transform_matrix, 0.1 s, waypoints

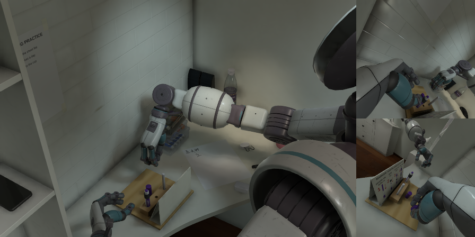R 756 18 110, 0 0 -100, -28 96 0, 6, tips 22 44 153, 34 71 154, 8 70 154. L 616 252 150, 17 -93 -32, -98 -18 -1, 28, tips 21 -34 153, 34 -82 155, 9 -82 155. Base. Camera -235 706 1177, 63 -51 -59, -65 -76 -3
right matrix: -0.961 -0.278 0.000 0.756 -0.278 0.961 0.003 0.018 -0.001 0.003 -1.000 0.110; gripper: 0.006; thumb: 0.022 0.044 0.153; index: 0.034 0.071 0.154; middle: 0.008 0.070 0.154
left matrix: 0.042 -0.984 0.172 0.616 -0.316 -0.176 -0.932 0.252 0.948 -0.015 -0.318 0.150; gripper: 0.028; thumb: 0.021 -0.034 0.153; index: 0.034 -0.082 0.155; middle: 0.009 -0.082 0.155
base: 0.000 0.000 0.000

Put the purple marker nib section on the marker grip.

right matrix: -0.763 -0.646 -0.006 0.751 -0.646 0.763 -0.004 0.024 0.007 0.000 -1.000 0.155; gripper: 0.000; thumb: 0.023 0.059 0.147; index: 0.032 0.063 0.151; middle: 0.008 0.063 0.151
left matrix: 0.043 -0.985 0.166 0.616 -0.308 -0.171 -0.936 0.252 0.950 -0.011 -0.311 0.150; gripper: 0.029; thumb: 0.021 -0.033 0.153; middle: 0.008 -0.082 0.155
